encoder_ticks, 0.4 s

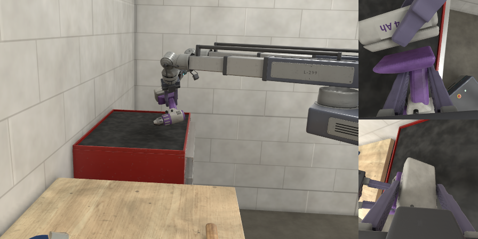R joints -22 218 224 46 -78 -26, 816 316 1148, -7 72 -69, 65 -48 -58, 68. L joints 22 136 131 28 -80 125, 749 339 1104, 34 -37 -87, -52 -84 15, 30. Torso joints 823. Camera -513 1415 1450, 72 -65 -25, -66 -75 3
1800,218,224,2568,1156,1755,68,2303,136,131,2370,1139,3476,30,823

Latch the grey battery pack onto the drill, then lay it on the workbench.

1799,217,224,2573,1154,1760,58,2299,136,132,2377,1140,3487,0,824
